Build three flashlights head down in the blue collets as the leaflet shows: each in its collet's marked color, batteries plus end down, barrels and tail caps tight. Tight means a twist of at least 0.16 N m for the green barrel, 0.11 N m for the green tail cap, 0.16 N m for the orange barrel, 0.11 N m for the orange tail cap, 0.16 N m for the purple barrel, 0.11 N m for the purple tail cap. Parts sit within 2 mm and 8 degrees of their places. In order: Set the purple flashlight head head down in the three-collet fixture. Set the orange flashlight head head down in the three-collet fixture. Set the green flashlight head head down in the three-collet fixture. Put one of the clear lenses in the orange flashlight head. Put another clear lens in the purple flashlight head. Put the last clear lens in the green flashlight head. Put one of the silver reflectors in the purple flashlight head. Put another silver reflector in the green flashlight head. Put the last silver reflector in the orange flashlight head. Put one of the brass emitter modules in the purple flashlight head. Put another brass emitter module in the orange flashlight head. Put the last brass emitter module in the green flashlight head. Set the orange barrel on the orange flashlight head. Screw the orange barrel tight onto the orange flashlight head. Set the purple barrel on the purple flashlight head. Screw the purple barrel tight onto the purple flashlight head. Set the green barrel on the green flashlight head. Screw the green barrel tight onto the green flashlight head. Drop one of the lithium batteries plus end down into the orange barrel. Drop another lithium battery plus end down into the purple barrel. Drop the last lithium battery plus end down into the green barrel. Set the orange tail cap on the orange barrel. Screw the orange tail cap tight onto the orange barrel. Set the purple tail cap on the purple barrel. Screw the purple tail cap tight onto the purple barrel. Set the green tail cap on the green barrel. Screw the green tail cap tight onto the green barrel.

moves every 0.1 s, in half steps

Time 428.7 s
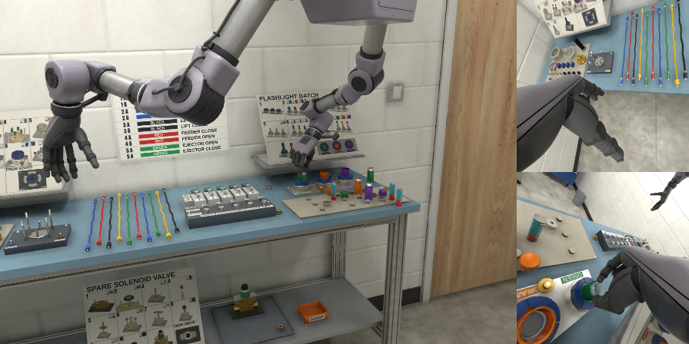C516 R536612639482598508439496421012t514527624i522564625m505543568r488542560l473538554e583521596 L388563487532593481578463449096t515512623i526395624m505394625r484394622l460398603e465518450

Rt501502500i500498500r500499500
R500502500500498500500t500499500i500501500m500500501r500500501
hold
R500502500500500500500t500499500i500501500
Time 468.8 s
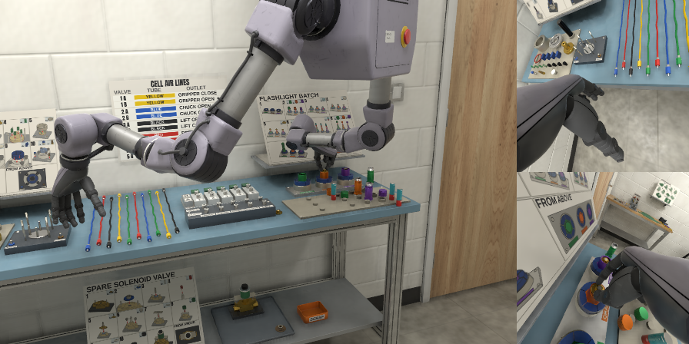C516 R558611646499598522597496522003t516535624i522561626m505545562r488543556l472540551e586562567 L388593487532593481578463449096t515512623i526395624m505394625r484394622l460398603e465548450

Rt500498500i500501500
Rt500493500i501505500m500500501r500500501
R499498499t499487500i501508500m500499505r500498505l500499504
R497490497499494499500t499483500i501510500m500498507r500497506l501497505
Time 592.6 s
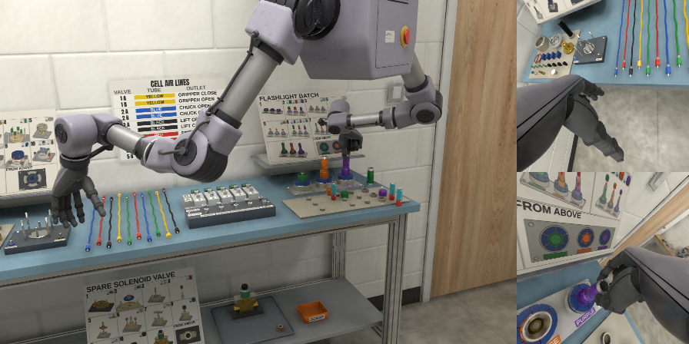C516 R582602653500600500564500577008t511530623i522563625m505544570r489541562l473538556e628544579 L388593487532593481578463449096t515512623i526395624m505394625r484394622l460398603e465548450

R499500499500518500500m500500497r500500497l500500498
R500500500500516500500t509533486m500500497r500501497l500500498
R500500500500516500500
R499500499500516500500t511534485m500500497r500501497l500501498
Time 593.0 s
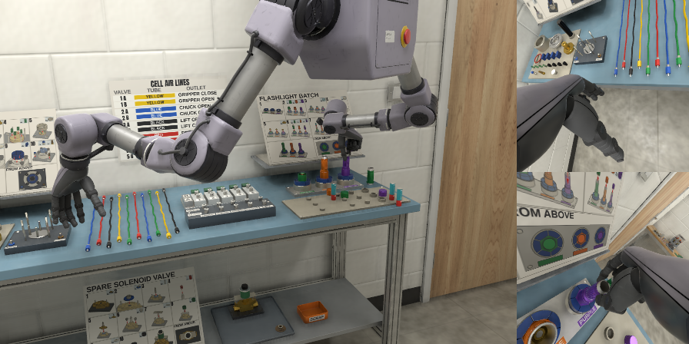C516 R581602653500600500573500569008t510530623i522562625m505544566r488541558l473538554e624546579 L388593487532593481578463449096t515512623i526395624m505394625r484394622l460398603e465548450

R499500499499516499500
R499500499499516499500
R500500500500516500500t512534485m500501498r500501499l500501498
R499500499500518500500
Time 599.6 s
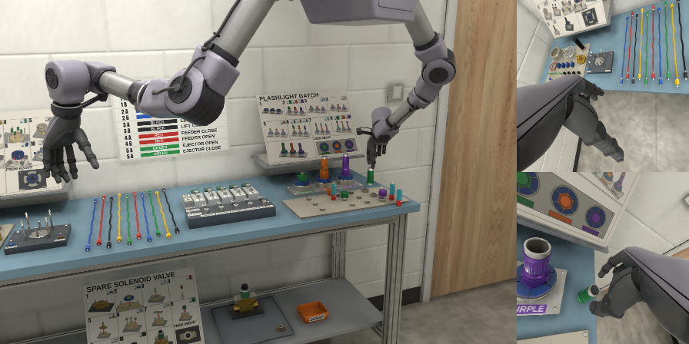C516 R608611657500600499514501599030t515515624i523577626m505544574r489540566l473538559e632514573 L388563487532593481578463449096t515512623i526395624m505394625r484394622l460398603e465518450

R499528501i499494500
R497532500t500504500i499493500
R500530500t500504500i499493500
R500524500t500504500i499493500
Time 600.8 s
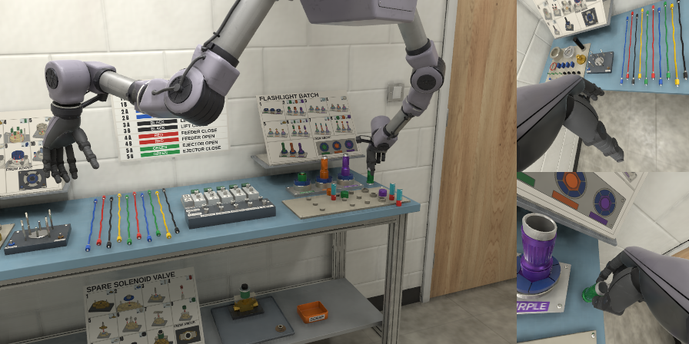C516 R607618656500600499513501599012t514525624i522560626m505544572r489540563l473538557e625518572 L388563487532593481578463449096t515512623i526395624m505394625r484394622l460398603e465518450

R469464458501476499500m500500497r500500497l500500498
R451456436500462500500m500500497r500500497l500500498
R436454423499454501500
R428454425499450501500m500500497r500501497l500501498
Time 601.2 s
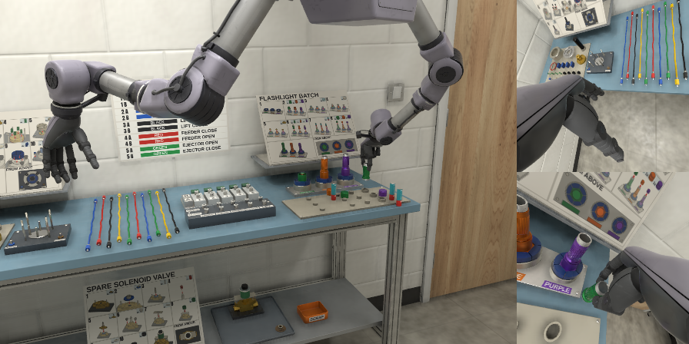C516 R599609645501600500490500599012t514525624i522560626m505544568r489540560l473538555e636512566 L388563487532593481578463449096t515512623i526395624m505394625r484394622l460398603e465518450

R416458433499446501500
R409460443499444501500m500500497r500501497l500501498
R397464457500440503500
R392470469499438501500m500501497r500501499l500501498
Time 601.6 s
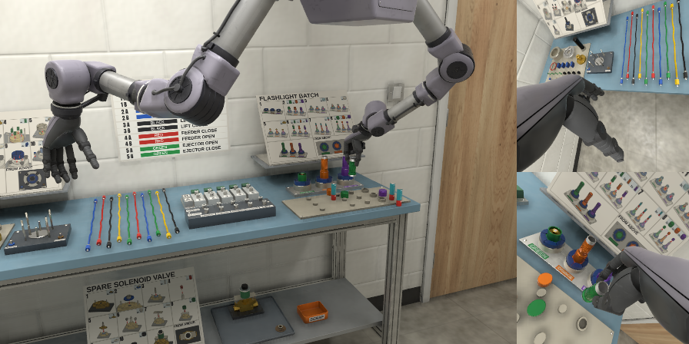C516 R581601633501600500453500588012t514525624i522560626m505544565r488542557l473539552e639511560 L388563487532593481578463449096t515512623i526395624m505394625r484394622l460398603e465518450

R385474485499438501500
R384478499499440501500
R383486516499442501500
R384490528499446501500
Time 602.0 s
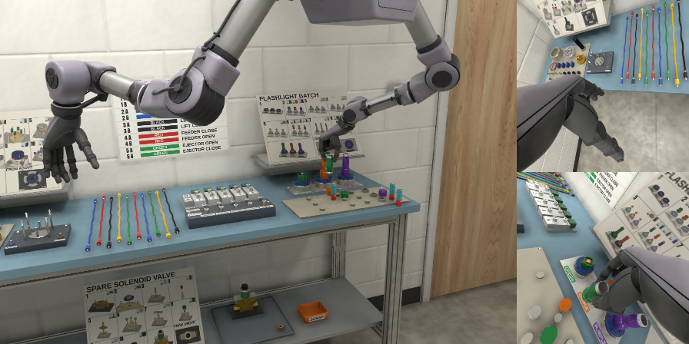C516 R558597632501600500421500561012t514525624i522560626m505545563r488542556l472540551e629518564 L388563487532593481578463449096t515512623i526395624m505394625r484394622l460398603e465518450

R391494539499450501500
R398496540499454501500
R424504533500466500500
R456512517500482500500t504512498r500501499l500501500
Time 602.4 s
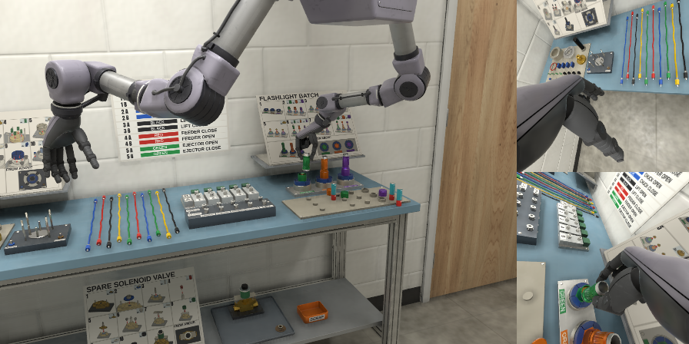C516 R538597639500600500406500534012t514525624i522560626m505545563r488542556l472540551e612524574 L388563487532593481578463449096t515512623i526395624m505394625r484394622l460398603e465518450

R483512505500492500500
hold
hold
hold
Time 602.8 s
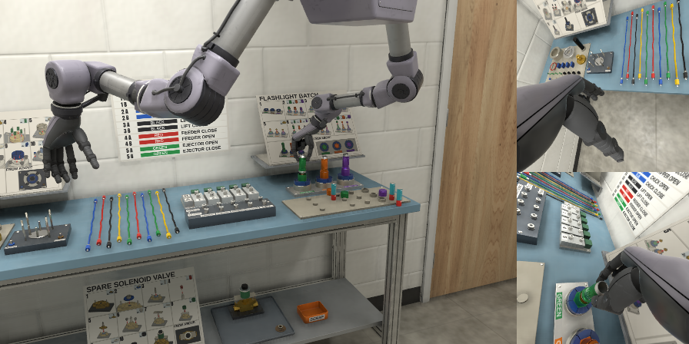C516 R536598640500600500405500531013t515525625i522560626m505545563r488543555l472541551e608525575 L388563487532593481578463449096t515512623i526395624m505394625r484394622l460398603e465518450

R499504501499500499500
R497506503497500494500
R496506504497500494500
R497506503499500496500
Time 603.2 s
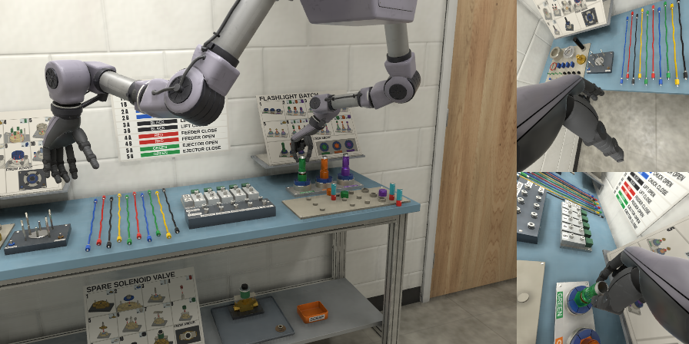C516 R535599640503600499405503531013t516525625i522560626m505545563r488543555l472541551e606526576 L388563487532593481578463449096t515512623i526395624m505394625r484394622l460398603e465518450

R501506501
R500506500
R499508501
R500510500
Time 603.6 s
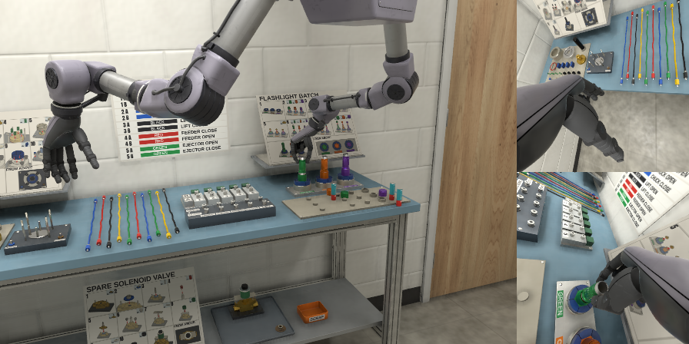C516 R535601640504600499405504531013t516525625i522560626m505545563r488543555l472541551e605526576 L388563487532593481578463449096t515512623i526395624m505394625r484394622l460398603e465518450

R500508500
Rt501513497
hold
hold
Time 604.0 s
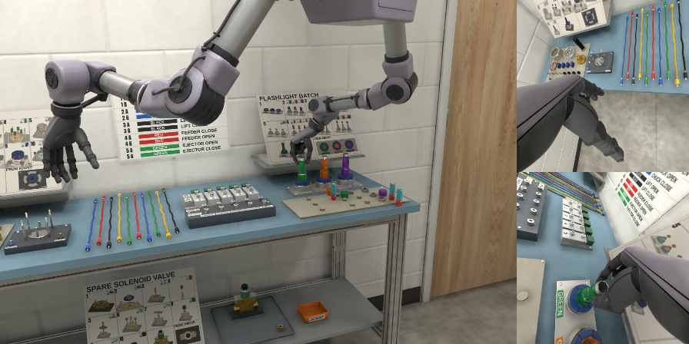C516 R535602640504600499405504531013t515525625i522560626m505545563r488543555l472541551e604526576 L388563487532593481578463449096t515512623i526395624m505394625r484394622l460398603e465518450

R503502500500522500500
R503502500499546499500
R504502499499570499500
R504502502500584500500
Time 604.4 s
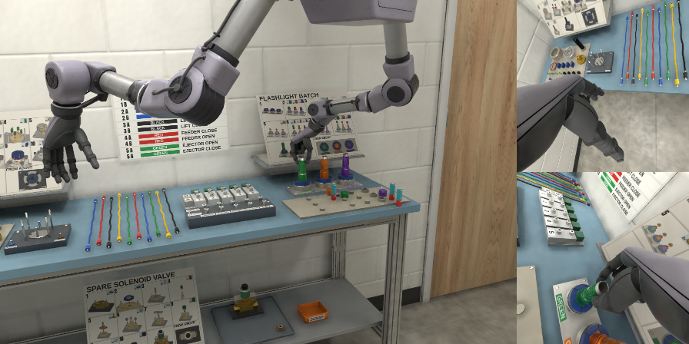C516 R535601641504600496417505556012t514525624i522560626m505545563r488543555l472541551e603528570 L388563487532593481578463449096t515512623i526395624m505394625r484394622l460398603e465518450

R504502499501590499500
R504502499501592499500
R503502497501594499500
R504502499501594499500t504512497
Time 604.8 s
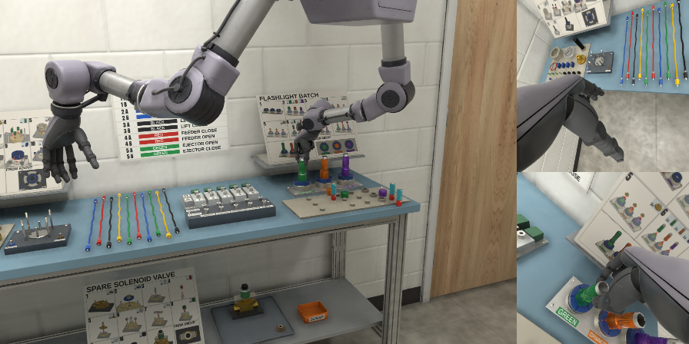C516 R536601640501600495466505594012t514525624i522560626m505545563r488543555l472541551e596532560 L388563487532593481578463449096t515512623i526395624m505394625r484394622l460398603e465518450

R504502496501594499500
R504502496501594499500
R504502496500594497500
R502502496499594499500
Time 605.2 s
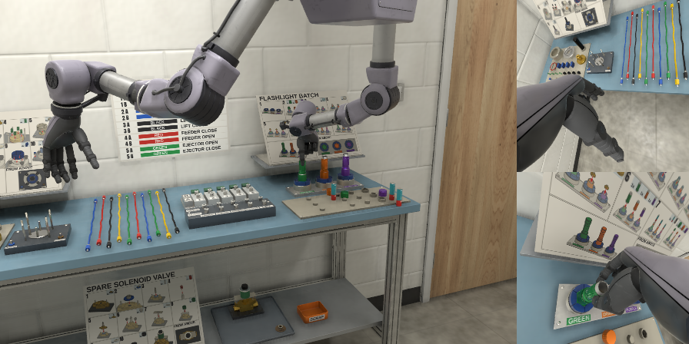C516 R537602640498600495531505595013t514525624i522560626m505545563r488543555l472541551e583533558 L388563487532593481578463449096t515512623i526395624m505394625r484394622l460398603e465518450

R502502496499592499500
R500500494500594497500
R500500494500592497500
R500500494499594499500
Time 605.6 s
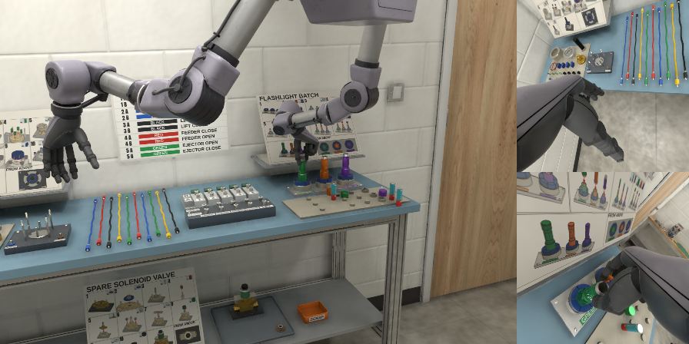C516 R537602639495600498582505557013t514525624i522560626m505545563r488543555l472541551e569532565 L388563487532593481578463449096t515512623i526395624m505394625r484394622l460398603e465518450

R499500496499594499500
R497500494499592499500
R497500494497592500500
R496500496497590500500
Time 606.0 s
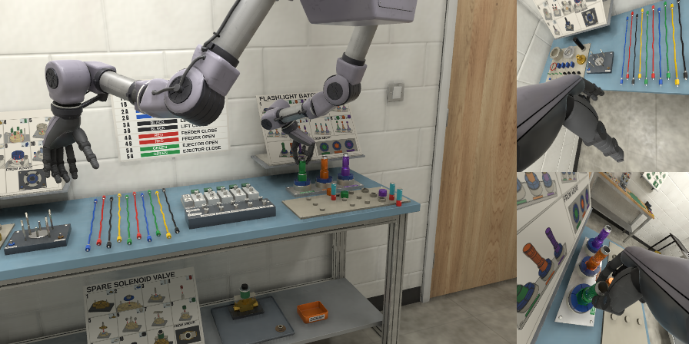C516 R537602638494600501600506497013t514525624i522560626m505545563r488543555l472541551e559527576 L388563487532593481578463449096t515512623i526395624m505394625r484394622l460398603e465518450

R494500497496580498500
R496500498497562500500
R499500499499536499500
hold
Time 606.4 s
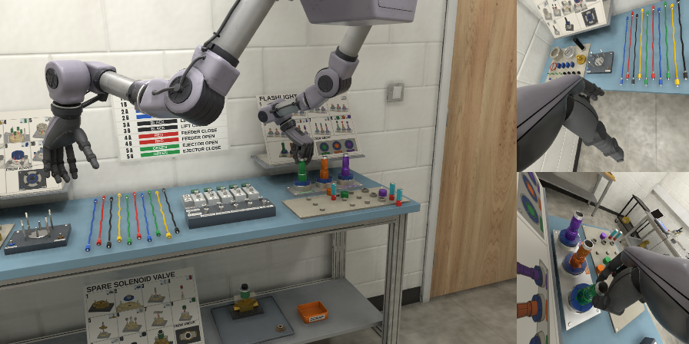C516 R537602638496600503589505454013t514525624i522560626m505545563r488543555l472541551e554522585 L388563487532593481578463449096t515512623i526395624m505394625r484394622l460398603e465518450

R499500499
hold
Rt503509498i499491497
Rt501503499i500497499
Rt500499500i500501500
hold
Rt500499500
Rt500499500i500501500
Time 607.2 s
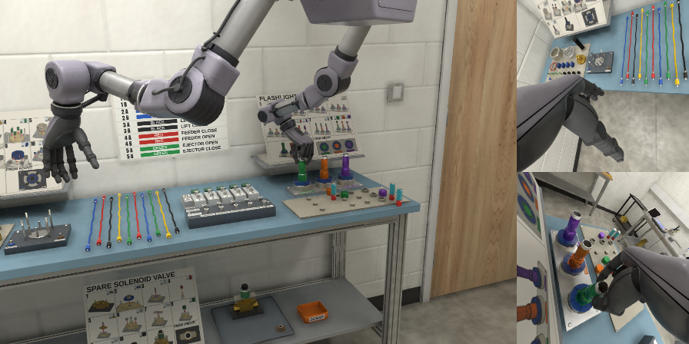C516 R536602638496600502588505454015t514523624i522562626m505545563r488543555l472541551e554522585 L388563487532593481578463449096t515512623i526395624m505394625r484394622l460398603e465518450

Rt500497500i500503500
Rt500494500i501509499m500499503r500499503l500499502
Rt500493500i501511499m500499506r500497506l501498505
Rt501496500i501508500m500500506r500497506l501498506
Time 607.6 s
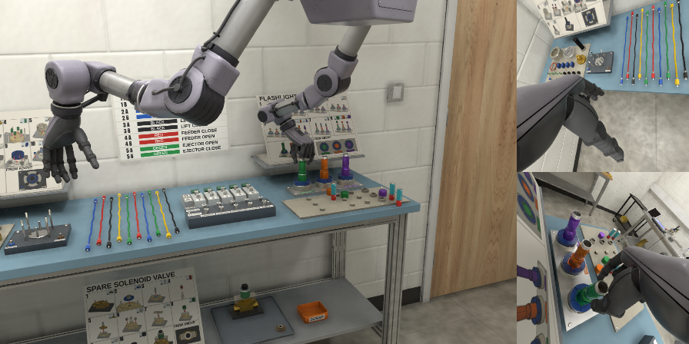C516 R536602638496600502588505453024t514518624i523571625m505544566r488542558l472539553e554522585 L388563487532593481578463449096t515512623i526395624m505394625r484394622l460398603e465518450

Rt501500500m500500506r500499506l500498505
Rt500502500m500500505r500500505l500499503
Rt500502500m500499504l500500502
Ri500499500
